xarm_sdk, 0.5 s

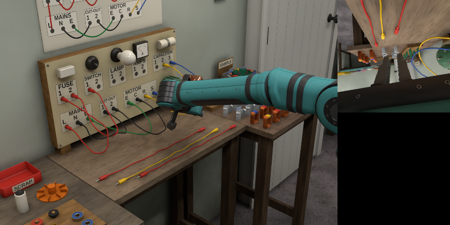R 707 -434 106, -14 -79 -60, 99 -16 -3, 16. Base. Camera 294 852 723, 34 -84 -41, -93 -37 -3
arm.set_servo_cartesian([706.6, -434.4, 106.2, -177.5, 53.1, 82.9])
arm.set_gripper_position(125)
base.move(0.0, 0.0, 0.0)

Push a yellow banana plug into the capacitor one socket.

arm.set_servo_cartesian([677.4, -468.9, 62.8, -179.4, 53.0, 67.7])
